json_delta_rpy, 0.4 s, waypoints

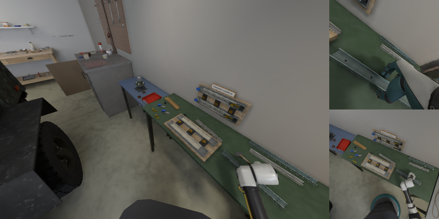R 410 -404 22, 0 0 -100, 71 -70 0, 43, tips 15 18 124, 23 76 125, 6 76 125, -10 40 66, -22 39 60. Base. Camera 74 13 698, 75 16 -64, 20 -98 0

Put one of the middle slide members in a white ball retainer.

{"arm": {"position": {"x": -0.4, "y": -0.2, "z": -3.7}, "grip": 0.39, "thumb": {"thumb_x": 0.0, "thumb_y": 5.0, "thumb_z": 0.0}, "index": {"index_x": 0.0, "index_y": -5.0, "index_z": 0.0}, "middle": {"middle_x": 0.0, "middle_y": -5.0, "middle_z": 0.0}, "little": {"little_x": 0.2, "little_y": 0.0, "little_z": 0.1}}}
